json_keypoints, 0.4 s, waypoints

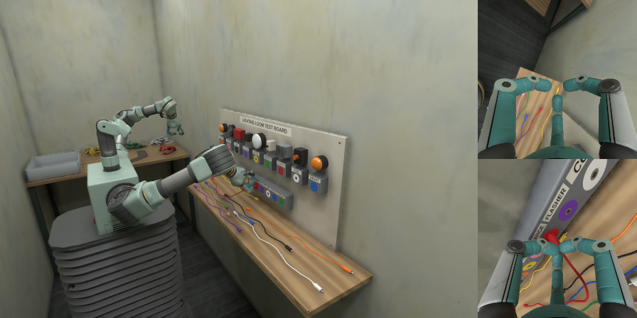R 610 -113 101, 73 5 -68, -68 -5 -73, 2, tips 0 -5 130, 10 6 132, -9 5 133. L 434 482 287, 29 51 -81, 40 71 58, 21, tips 0 19 133, 16 -9 133, -16 -9 133. Base. Camera -1 -1140 640, 44 84 -31, 88 -48 -4
{"right": {"points": [522.6, -119.0, 182.3, 617.6, -112.0, 108.4, 602.9, -113.2, 92.6], "thumb": [0.0, -5.0, 129.7], "index": [9.6, 6.4, 132.1], "middle": [-8.5, 5.1, 133.1]}, "left": {"points": [399.1, 421.5, 384.0, 442.4, 496.7, 298.6, 425.9, 467.7, 274.6], "thumb": [0.0, 18.7, 132.7], "index": [16.2, -9.2, 132.7], "middle": [-15.9, -9.0, 132.7]}, "base": [0.0, 0.0, 0.000]}

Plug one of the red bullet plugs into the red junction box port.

{"right": {"points": [520.6, -119.3, 180.0, 615.1, -112.5, 105.7, 601.5, -113.6, 91.0], "thumb": [0.0, -2.7, 127.8], "index": [-3.1, -1.1, 123.8], "middle": [4.7, -2.9, 123.9]}, "left": {"points": [401.1, 421.7, 383.2, 444.3, 497.0, 297.8, 427.7, 467.7, 273.6], "thumb": [0.0, 18.9, 132.8], "index": [16.5, -9.2, 132.8], "middle": [-16.1, -9.1, 132.8]}, "base": [0.5, 0.0, 0.001]}
